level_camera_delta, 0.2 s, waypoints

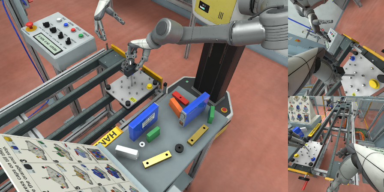R -146 642 926, 49 85 -19, -74 29 -60, 104, tips 9 -10 133, 25 112 135, 7 113 135, -11 113 131. L -41 668 710, -30 91 -29, 69 0 -72, 19, tips 16 -33 134, 25 -68 135, 7 -69 135, -12 -47 60. Base. Camera 815, 0 78 63, 100 0 0

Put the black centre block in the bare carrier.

R500500500 L499530500500500500485t503476492i498514496m499511495r500501500 B500500500
